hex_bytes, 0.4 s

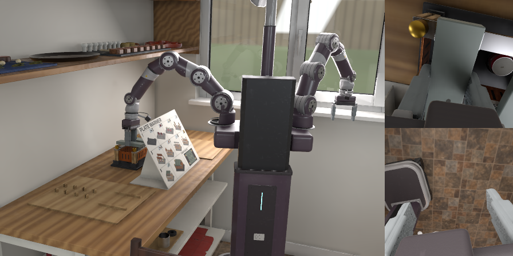R 808 481 2069, 0 100 0, 100 0 -8, 94. L -298 600 1933, -4 99 -10, 37 11 92, 46. Base. Camera 717, 1 26 97, 100 -2 0

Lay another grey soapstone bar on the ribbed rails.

80080080080080080000080482983B7AA7F58019C5800800800
